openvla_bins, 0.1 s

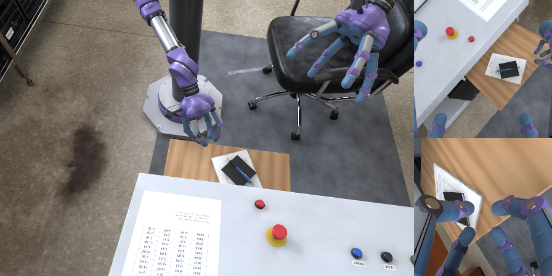R 0 2 1071, 30 88 37, 29 -45 85, 42, tips 0 -31 179, 31 0 179, 0 31 179, -31 0 179. L 308 -158 725, -52 81 27, -86 -49 -16, 195, tips 0 110 179, 110 0 179, 0 -110 179, -110 0 179. Camera 999, 8 -48 -87

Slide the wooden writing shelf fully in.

117 121 134 125 133 132 55 128 128 128 128 128 128 128 128 128 128 128 128 128 128 128 128 128 128 255 128 128 128 128 128 128 128 128 128 128 128 128
